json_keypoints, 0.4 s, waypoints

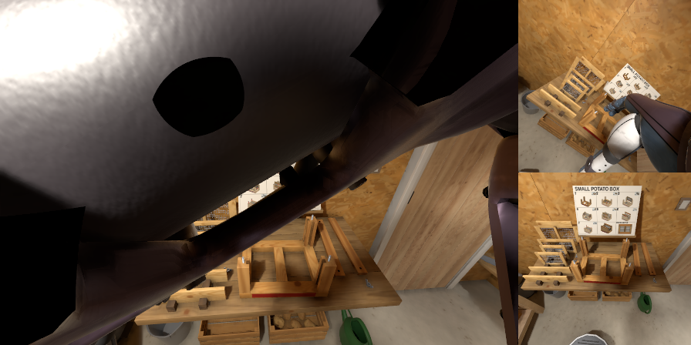R 241 129 561, -1 1 -100, 100 0 -1, 81, tips 13 -11 103, 20 89 104, 5 90 105, -9 34 56, -18 32 50. Base. Head 0 28. Camera 141 -1 790, 88 0 -47, 0 -100 0
{"arm": {"points": [241.5, 127.7, 680.8, 190.5, 128.7, 561.2, 291.1, 128.7, 560.5], "thumb": [12.6, -10.6, 103.2], "index": [19.8, 88.9, 104.3], "middle": [5.2, 89.5, 105.3], "ring": [-8.6, 33.6, 55.8], "little": [-18.3, 32.4, 50.0]}, "base": [0.0, 0.0, 0.000], "head": [0.000, 0.486]}

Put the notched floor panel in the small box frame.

{"arm": {"points": [261.2, 126.2, 667.3, 181.4, 152.7, 568.0, 277.9, 148.4, 540.2], "thumb": [12.5, -10.3, 103.3], "index": [19.9, 89.0, 104.3], "middle": [4.8, 89.5, 105.3], "ring": [-8.6, 33.9, 55.7], "little": [-17.7, 32.7, 50.3]}}
